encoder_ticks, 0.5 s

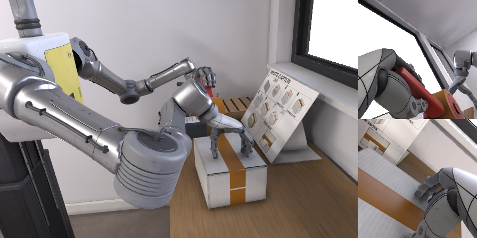R joints 58 48 -73 124 30 -84 87, 600 -108 940, 1 0 -100, 100 3 1, 75, tips 11 6 134, 25 96 135, 7 98 135, -11 97 131. L joints 20 44 -1 96 140 -64 -65, 589 221 1059, 13 -90 -41, -16 39 -91, 17, tips 15 -31 134, 24 -63 134, 7 -65 136, -11 -58 130. Torso joints 751. Base. Camera 429 -822 1365, 3 92 -38, 99 -7 -9
2706,2599,1221,3460,2395,1091,3036,75,11,6,134,25,96,135,7,98,135,-11,97,131,2278,2552,2039,3141,3644,1319,1311,17,15,-31,134,24,-63,134,7,-65,136,-11,-58,130,751,0,0,2048

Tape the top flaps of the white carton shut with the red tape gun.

2699,2596,1217,3454,2390,1098,3037,77,12,6,134,25,96,135,7,102,137,-11,97,131,2307,2573,2001,3189,3599,1358,1352,2,15,-71,117,22,-46,127,6,-49,127,-11,-57,130,751,0,0,2048
